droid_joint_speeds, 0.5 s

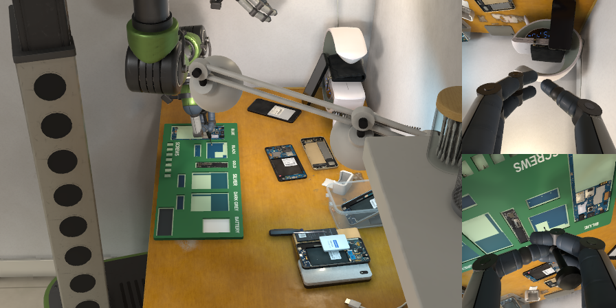R joints -66 -7 85 -8 -112 8, 232 8 73, 24 -1 -97, 47 88 11, 0, tips 0 4 125, 12 -1 128, -12 4 127. L joints -18 -31 128 -46 -57 -60, 438 165 302, 71 -29 -64, 35 94 -4, 4, tips 0 11 146, 12 -10 147, -12 -10 147. Torso joints 792. Base. Camera -116 -1398 1054, 23 78 -58, 96 -28 0

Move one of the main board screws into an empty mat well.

[-0.15, 0.11, -0.18, 1.02, 0.30, 1.82, 1.00, 0.000, 0.000, 0.000, 0.000, 0.000, 0.000, 0.000, 0.000, 0.000, 0.00, 0.00, 0.00, 0.00, 0.00, 0.00, 0.96, 0.000, 0.000, 0.000, 0.000, 0.000, 0.000, 0.000, 0.000, 0.000, 0.000, 0.000, 0.000, 0.000]
